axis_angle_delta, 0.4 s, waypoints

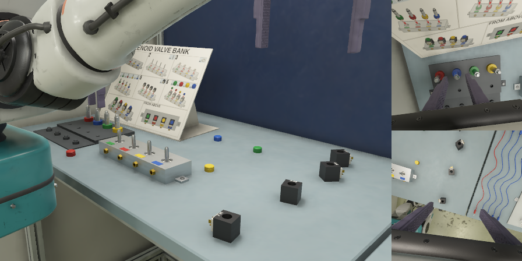R 360 -420 309, 0 0 -100, 0 -100 0, 128. L 591 367 74, 0 0 -100, -15 -99 0, 48. Base. Camera -188 -635 339, 77 58 -28, 60 -80 1

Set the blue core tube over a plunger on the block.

right position: 0.0 0.0 0.0
left position: 0.0 0.0 -5.8
base: 0.0 0.0 0.0
